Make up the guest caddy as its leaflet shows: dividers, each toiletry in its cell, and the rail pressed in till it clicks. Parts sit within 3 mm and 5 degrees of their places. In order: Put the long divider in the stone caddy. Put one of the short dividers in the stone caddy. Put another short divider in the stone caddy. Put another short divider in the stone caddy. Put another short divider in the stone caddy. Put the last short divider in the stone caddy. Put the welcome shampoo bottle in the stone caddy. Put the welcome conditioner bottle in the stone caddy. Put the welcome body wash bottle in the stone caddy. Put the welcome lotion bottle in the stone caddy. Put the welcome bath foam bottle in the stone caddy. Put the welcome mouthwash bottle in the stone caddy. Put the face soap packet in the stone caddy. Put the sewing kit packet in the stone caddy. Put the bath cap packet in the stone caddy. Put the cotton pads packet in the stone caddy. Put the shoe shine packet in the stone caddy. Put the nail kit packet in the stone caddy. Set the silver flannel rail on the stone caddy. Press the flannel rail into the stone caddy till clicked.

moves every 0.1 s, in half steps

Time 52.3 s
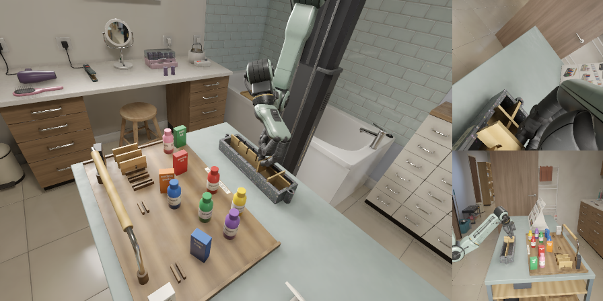C537 R542607386482597481558495419000t520546649i531565650m509565650r486552567e567597482

hold
hold
R500506500
R499512502
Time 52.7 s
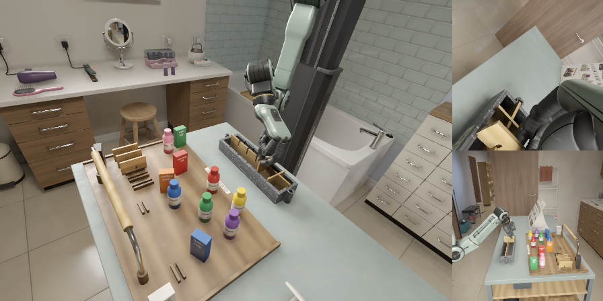C537 R542607386482597481558495419000t520546649i531565650m509565650r486552567e567597482

R499514502
R500516500
hold
R500504500
